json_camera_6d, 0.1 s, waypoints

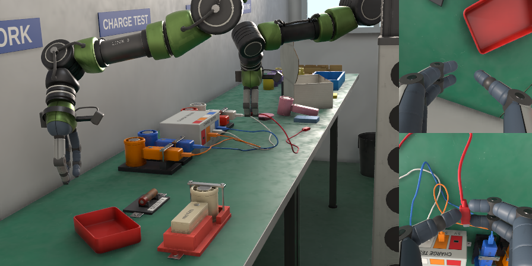R 153 -48 1561, 5 97 25, -19 26 -95, 9, tips 0 -14 128, 12 12 130, -12 12 130. L -275 84 1141, 6 97 25, -1 25 -97, 24, tips 0 21 146, 12 -20 146, -12 -21 147. Base. Camera 1263, -5 -97 -24
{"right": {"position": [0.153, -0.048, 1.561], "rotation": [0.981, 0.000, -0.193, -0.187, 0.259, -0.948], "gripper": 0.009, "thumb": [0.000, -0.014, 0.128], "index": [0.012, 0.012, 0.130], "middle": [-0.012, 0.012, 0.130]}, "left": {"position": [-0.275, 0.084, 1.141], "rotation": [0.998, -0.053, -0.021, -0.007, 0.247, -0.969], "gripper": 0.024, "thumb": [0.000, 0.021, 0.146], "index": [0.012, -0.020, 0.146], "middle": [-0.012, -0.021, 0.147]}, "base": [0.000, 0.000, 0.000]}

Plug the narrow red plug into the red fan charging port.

{"right": {"position": [0.155, -0.062, 1.627], "rotation": [0.979, 0.008, -0.202, -0.197, 0.268, -0.943], "gripper": 0.000, "thumb": [0.000, -0.008, 0.125], "index": [0.012, 0.008, 0.128], "middle": [-0.012, 0.008, 0.128]}, "left": {"position": [-0.275, 0.084, 1.141], "rotation": [0.998, -0.050, -0.025, -0.012, 0.245, -0.969], "gripper": 0.024, "thumb": [0.000, 0.021, 0.146], "index": [0.012, -0.019, 0.147], "middle": [-0.012, -0.021, 0.147]}, "base": [0.000, 0.000, 0.000]}
